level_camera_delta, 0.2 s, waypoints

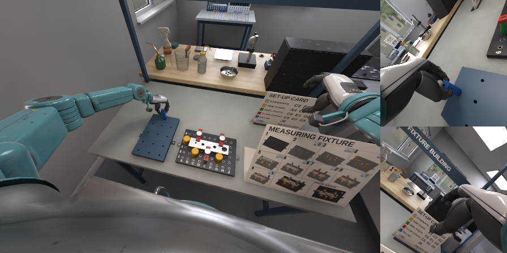R 378 276 322, 14 83 54, 20 -56 80, 65, tips 15 6 125, 24 87 125, 7 87 126. L -160 566 531, 0 100 0, -70 0 -72, 20, tips 15 -28 125, 24 -63 125, 7 -63 126. Base. Head 14 53. Camera 660, 0 80 60, 100 0 0

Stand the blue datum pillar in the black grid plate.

R500500500500500500501t500500500i500500500m500500500 L500494500500500500485t500494499i500502499m500504499 B500500500
